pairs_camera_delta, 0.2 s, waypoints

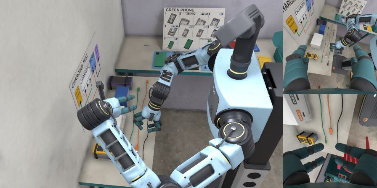R 14 167 1186, -31 82 48, 95 32 8, 23, tips 19 -20 109, 19 19 109, -19 19 109, -19 -19 109. L -93 44 900, 15 -5 99, 96 -22 -16, 112, tips 19 66 131, 19 -66 131, -19 -66 131, -19 66 131. Base. Camera 1077, -5 -72 -69

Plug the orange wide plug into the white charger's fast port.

R: position x=-7 y=+20 z=+32 rotation rx=-0.1 ry=+0.1 rz=-0.1 grip=-2 thumb thumb_x=+0 thumb_y=+1 thumb_z=+0 index index_x=+0 index_y=-1 index_z=+0 middle middle_x=+0 middle_y=-1 middle_z=+0 ring ring_x=+0 ring_y=+1 ring_z=+0 | L: position x=+0 y=+0 z=+0 rotation rx=-0.1 ry=+0.0 rz=+0.0 ring ring_x=+0 ring_y=+0 ring_z=+0 | base forward=+0 left=+0 turn_left=+0.0
